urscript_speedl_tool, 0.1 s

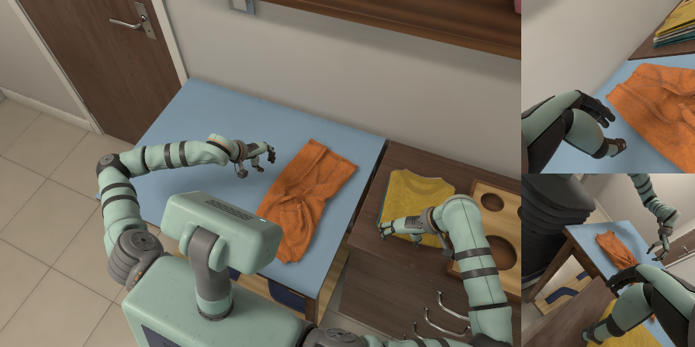R 259 1032 452, 0 100 1, -94 0 34, 66, tips 13 0 105, 18 78 105, 3 79 105. L -85 1042 718, 22 98 -3, -71 13 -70, 28, tips 13 -19 104, 18 -60 106, 3 -60 105. Base. Camera 1125, -8 83 55, 100 10 0

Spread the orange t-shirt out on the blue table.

speedl(in_tool([-0.013, -0.070, 0.088, 0.00, 0.00, 0.00]), a=5) # right
rq_move(47) # right
set_thumb([0.000, 0.000, 0.000]) # right
set_index([0.000, 0.000, 0.000]) # right
set_middle([0.000, 0.000, 0.000]) # right
speedl(in_tool([0.000, 0.000, 0.000, 0.00, 0.00, 0.00]), a=5) # left
rq_move(166) # left
set_thumb([0.000, 0.000, 0.000]) # left
set_index([0.000, 0.000, 0.000]) # left
set_middle([0.000, 0.000, 0.000]) # left
set_base([0.000, 0.000, 0.00])
